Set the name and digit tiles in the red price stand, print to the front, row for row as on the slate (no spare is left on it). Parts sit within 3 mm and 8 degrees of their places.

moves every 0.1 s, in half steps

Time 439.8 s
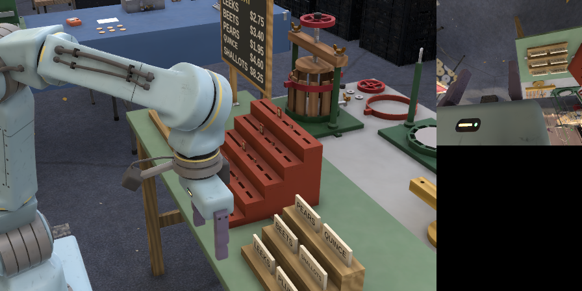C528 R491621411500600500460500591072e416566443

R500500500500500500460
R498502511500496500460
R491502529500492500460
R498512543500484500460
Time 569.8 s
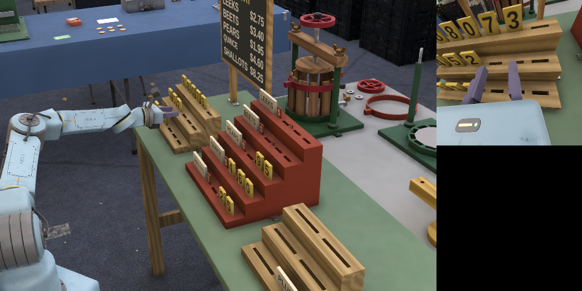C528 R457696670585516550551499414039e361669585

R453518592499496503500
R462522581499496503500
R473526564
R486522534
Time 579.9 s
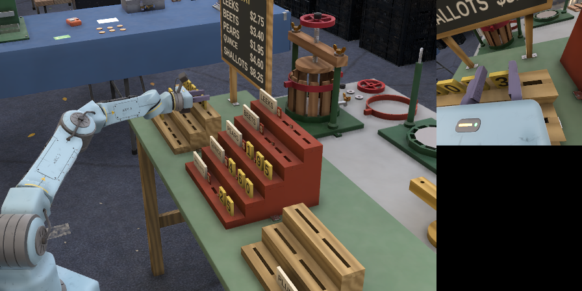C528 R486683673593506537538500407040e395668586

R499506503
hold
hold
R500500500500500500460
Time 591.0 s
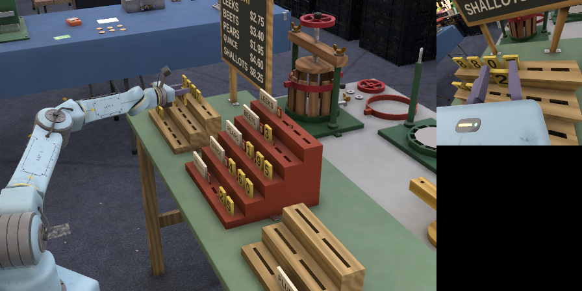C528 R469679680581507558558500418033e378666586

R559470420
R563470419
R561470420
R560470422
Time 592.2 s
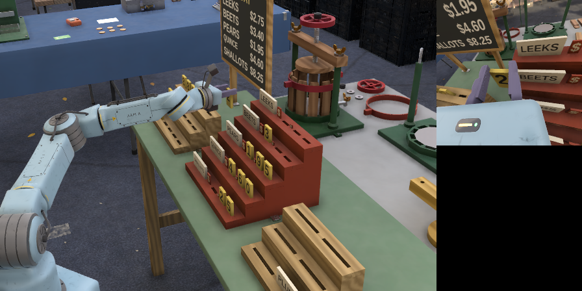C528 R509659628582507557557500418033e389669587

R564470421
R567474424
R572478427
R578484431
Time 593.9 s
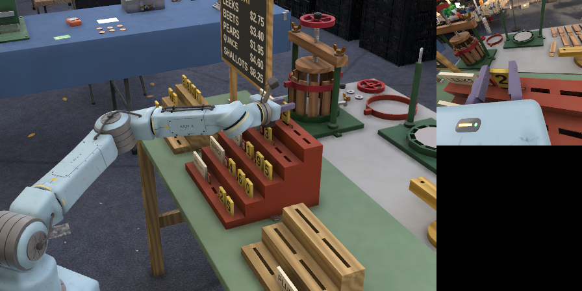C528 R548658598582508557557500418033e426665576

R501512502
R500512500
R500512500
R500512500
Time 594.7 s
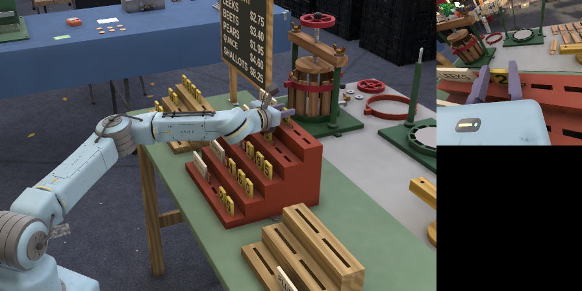C528 R548662598582508557557500418033e426668577

hold
hold
R500502500500500500510
R500502500500500500507
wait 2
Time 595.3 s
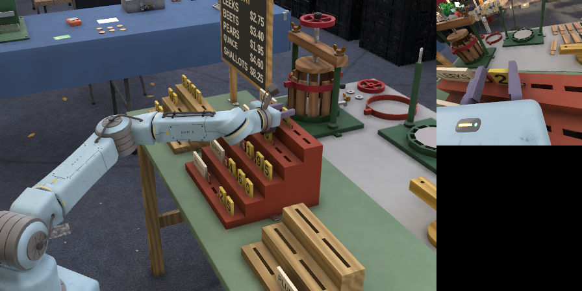C528 R548663598582508557557500418040e426668577

hold
hold
R501488497
R499474498
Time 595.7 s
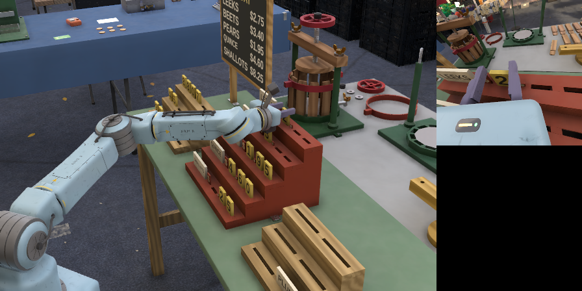C528 R548662598582508557557500418040e426667577

R487460506
R470458523
R448474545500502500500
R431496564e428506529
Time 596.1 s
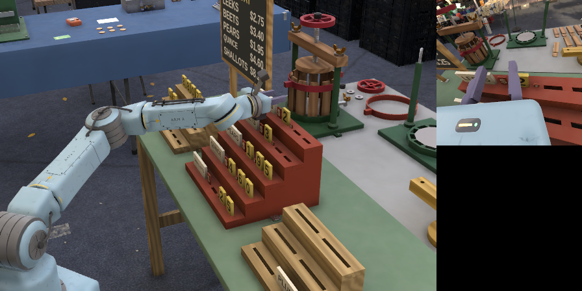C528 R540654604582508557557500418040e420662579

R428512573e426522530
R435518575500502500500e433526525
R439522580
R438526583
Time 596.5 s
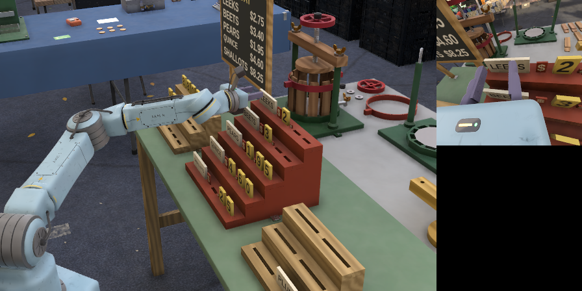C528 R525659621583508556556499417040e405667584

R439524582
R438524583500502500500
R439526582
R437524581
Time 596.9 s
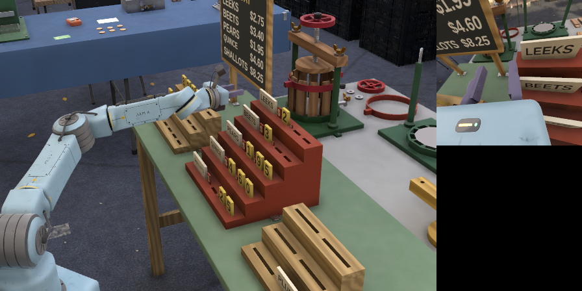C528 R512664639583508555555499417040e394671587

R439524580502502499500
R439524580
R439526582500502500500
R441524582
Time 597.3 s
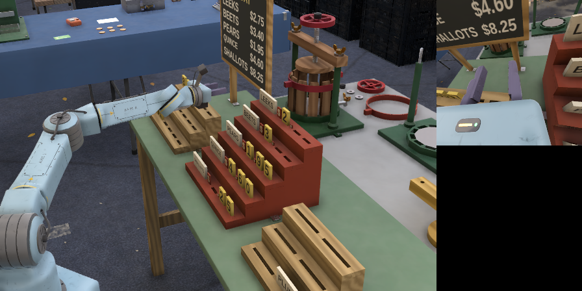C528 R498670657584507554554500416040e386669587

R444526583
R444526585500502500500
R447524586
R450520583
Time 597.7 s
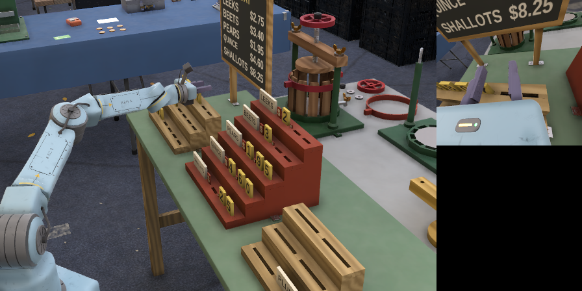C528 R486675675585507553553499415040e391662585

R463524570
R475526555
R486524532
R495518510500500500500
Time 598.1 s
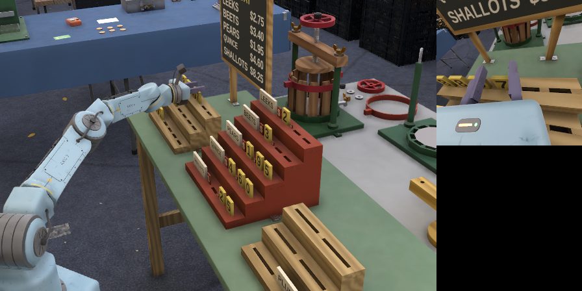C528 R481680685585507553553500415040e402669585

hold
hold
hold
hold
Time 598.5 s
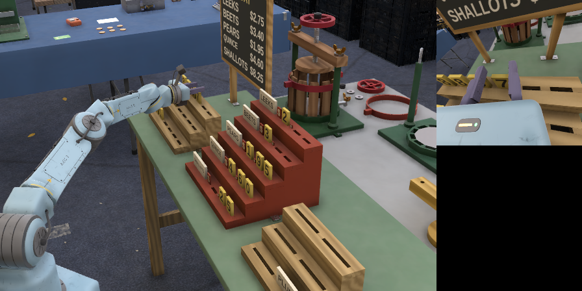C528 R481681685585507553553500415040e402670585

hold
hold
R501514502
R501528502
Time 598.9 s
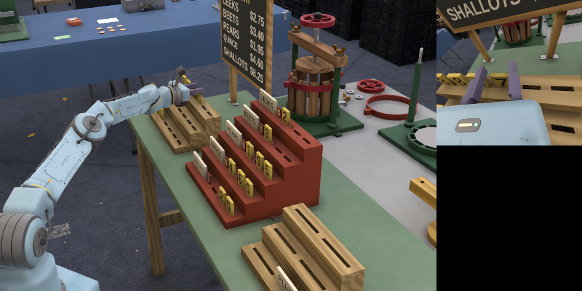C528 R481683685585507553553500415040e402670585

R499534504
R497524503
R499516503
hold
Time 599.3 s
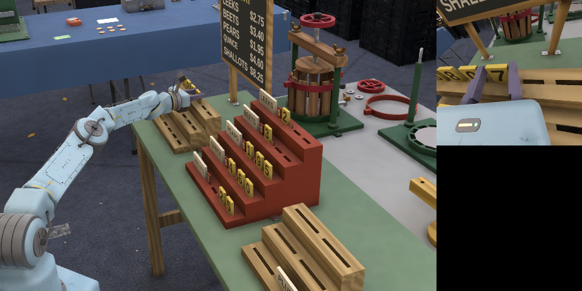C528 R481687686585507553553500415040e402674586

hold
R500500500500500500460
hold
hold
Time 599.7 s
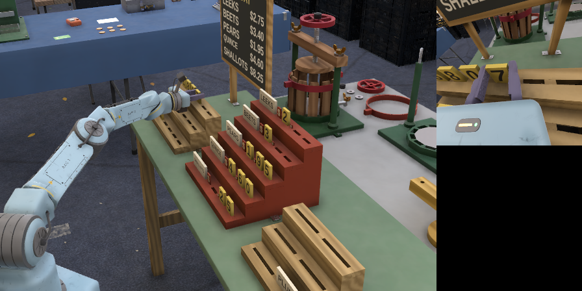C528 R481687686585507553553500415034e402674586

hold
hold
hold
hold
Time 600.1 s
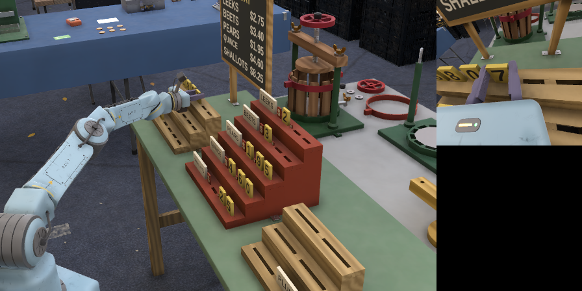C528 R481687686585507553553500415033e402674586

hold
R500482500
R501462497
R506450481
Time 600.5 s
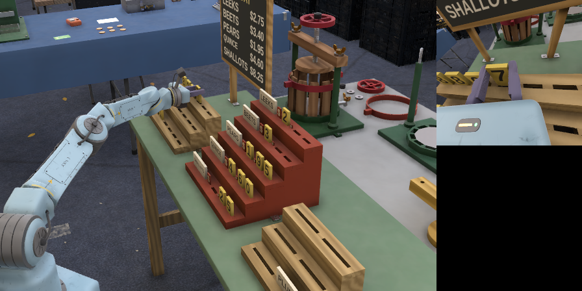C528 R481682685585507553553500415033e402672585

R515454463
R525466443
R537480428
R543484422
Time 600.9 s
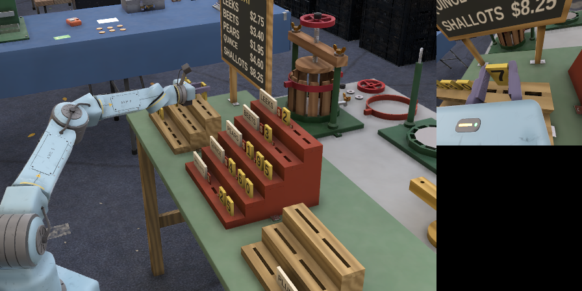C528 R487675672584507553553500415033e391662585

R545482417
R547480414e466552512
R548476412
R551474408
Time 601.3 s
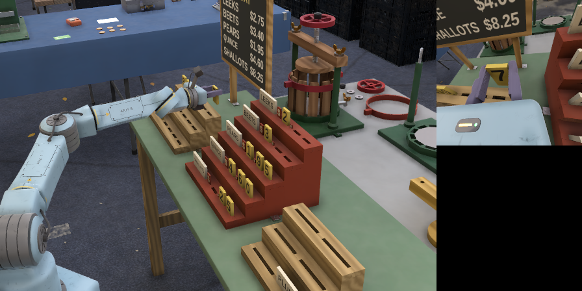C528 R498670653585507553553500415033e383671587

R552474406
R553474408
R555474407
R555476407
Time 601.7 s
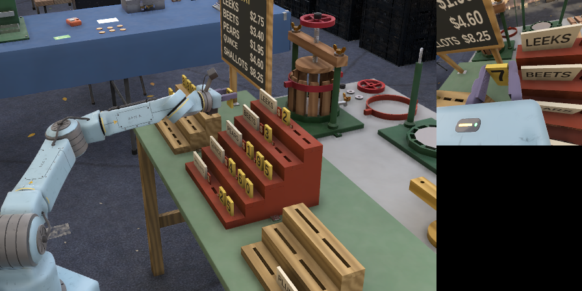C528 R510664633585507553553500415033e388675588

R553476408
R555476407
R555476407
R555476407
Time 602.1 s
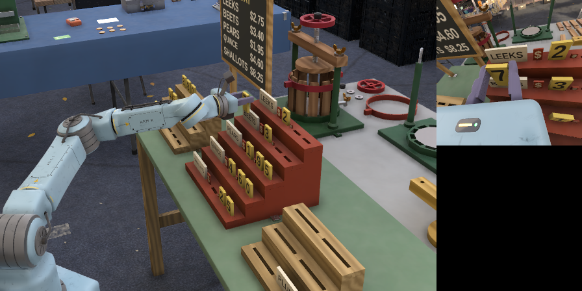C528 R521659612585507553553500415033e397672586

R555476407e561474486
R560480410e566476482
R568484413e574476477
R575490422e583484471
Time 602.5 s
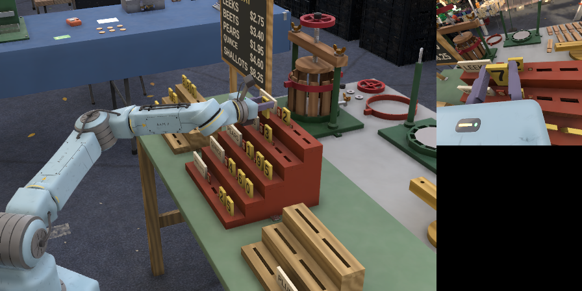C528 R535655593585507553553500415033e411666582

R584498431
R584508444
R573518460
R550526479
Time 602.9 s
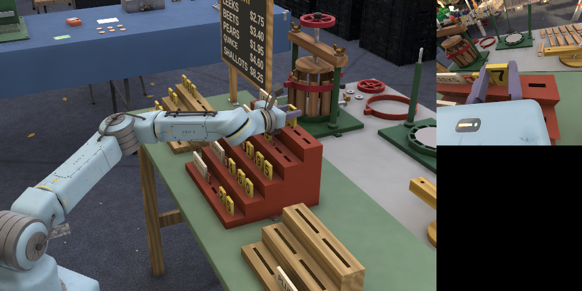C528 R551657583585507553553500415033e429666575

R526524491
R508516497
hold
hold
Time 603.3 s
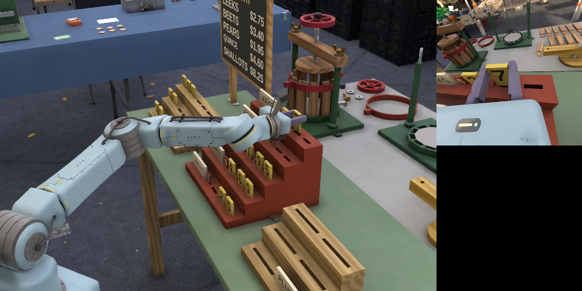C528 R554660582585507553553500415033e432668574

hold
hold
R500502500501500502500
R503504501503500503500
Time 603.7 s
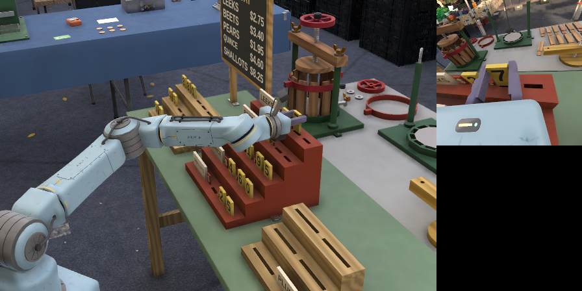C528 R554661582585508553553501415033e432668574

R503508501503500503500
R503512501
R502512499
R500512500
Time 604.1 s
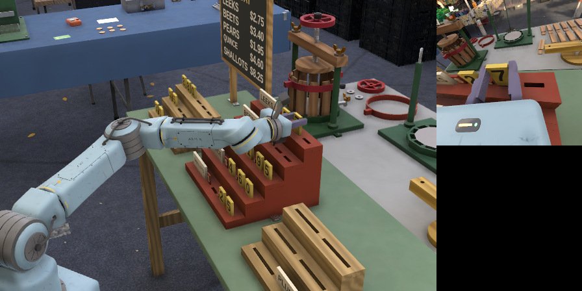C528 R554663582585508553553502415033e433668573

R500512500
R501512502
R500510500
R500508500
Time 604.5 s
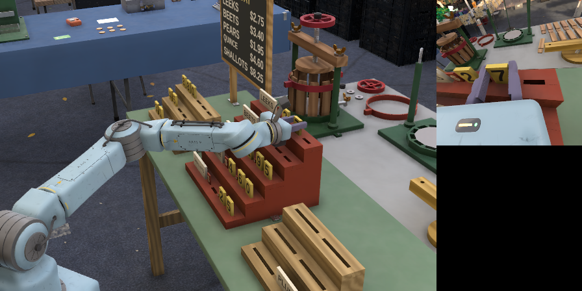C528 R554665582585508553553502415033e433670574

hold
hold
R500500500500500500510
R500500500500500500507
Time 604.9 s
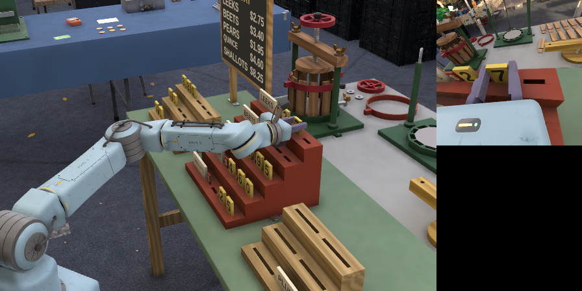C528 R554666582585508553553502415036e433670574

hold
hold
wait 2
R501476497
R499452496e500470494
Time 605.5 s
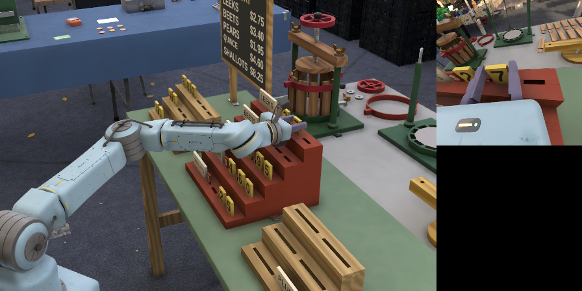C528 R555664582585508553553502415041e433669574

R485444494502506506500e485462501
R472454499505510513500
R458476500507516519500
R453502497508522525479
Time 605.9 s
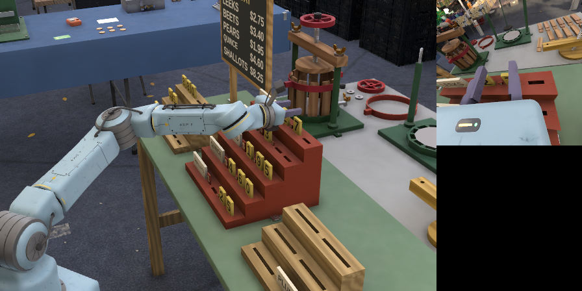C528 R549655581587514547546509412040e426660575

R457518498509524526500
R463522498510524528500
R468524498508524529500
R467522497508524529500e460466501
